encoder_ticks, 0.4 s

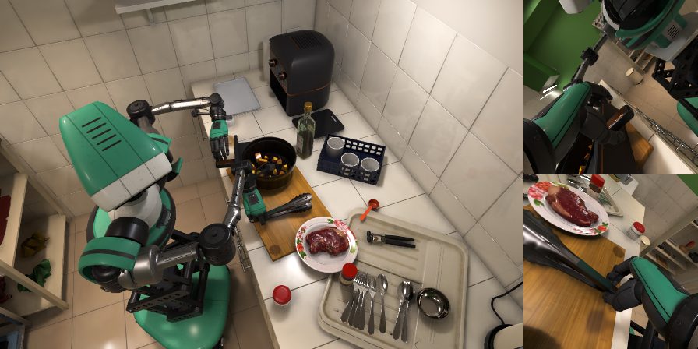R joints 101 -11 -98 78 75 -114 157, 435 106 40, 10 4 -99, 37 -93 0, 11, tips 15 33 124, 24 58 125, 6 60 125, -10 40 64, -21 39 57. L joints 107 125 -94 123 150 -87 -94, 252 341 138, 20 -43 -88, 3 90 -43, 70, tips 15 -4 125, 21 -89 126, 4 -89 125, -13 -90 122, -27 -91 109. Torso joints 242. Base. Camera 509 -565 1123, -6 63 -77, 100 6 -4
3196,1921,934,2940,2903,749,3829,11,15,33,124,24,58,125,6,60,125,-10,40,64,-21,39,57,3270,3472,975,3445,3756,1062,980,70,15,-4,125,21,-89,126,4,-89,125,-13,-90,122,-27,-91,109,242,0,0,2048

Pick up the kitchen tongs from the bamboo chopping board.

3221,1922,947,2942,2923,738,3822,0,17,55,115,21,47,120,5,48,119,-10,40,59,-21,40,54,3270,3472,973,3445,3755,1063,978,70,15,-4,125,21,-89,126,4,-90,125,-13,-90,122,-27,-92,108,243,0,0,2048
